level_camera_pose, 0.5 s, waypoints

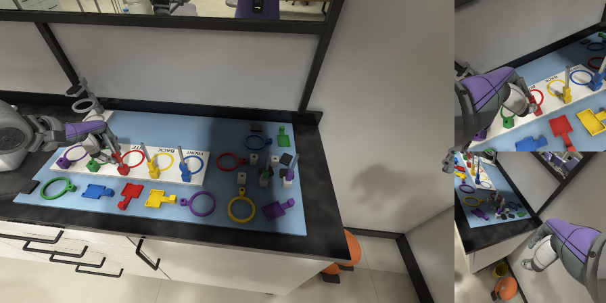R 403 293 200, 0 100 0, -45 0 89, 17, tips 15 24 124, 15 69 125, 7 43 74, -10 40 66. L -285 404 339, 25 97 -3, -12 0 -99, 2, tips 16 -34 124, 16 -58 125, 6 -45 64, -10 -43 56. Base. Head 6 49. Camera 497, 0 75 66, 100 0 0
R601573300500600500455500589017t500500500i500500500m500500500r500500500 L429601335525597497488500401002t500500500i500500500m500500500r500500500 B500500500 E500500

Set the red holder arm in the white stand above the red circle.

L429604335525597497488500401000t501489497i502511496 E500499
